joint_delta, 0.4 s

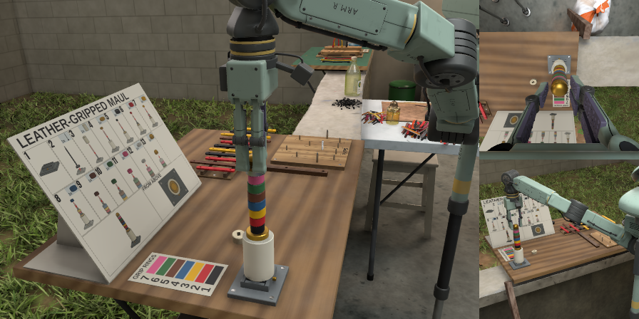R joints -64 124 97 48 59 108 -147, 712 361 244, 0 0 -100, 34 94 0, 38. Torso joints 607. Base. Camera 735 983 492, 0 -92 -38, -100 1 -4

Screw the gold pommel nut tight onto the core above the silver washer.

R500501504501498498469478 B500500500
